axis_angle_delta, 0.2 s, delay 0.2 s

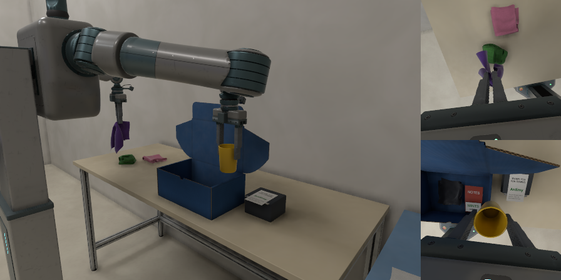R 477 -374 242, 0 0 -100, -2 -100 0, 73. L 500 523 257, 0 0 -100, -4 -100 0, 9. Base. Camera -277 -1041 528, 68 69 -23, 71 -70 0

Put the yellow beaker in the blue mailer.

right position: 0.0 0.0 0.0; gripper: 7.0
left position: 0.0 0.0 0.0; rotation: 0.99 -0.10 -0.06 0.1; gripper: 0.7
base: 1.0 8.3 -0.6
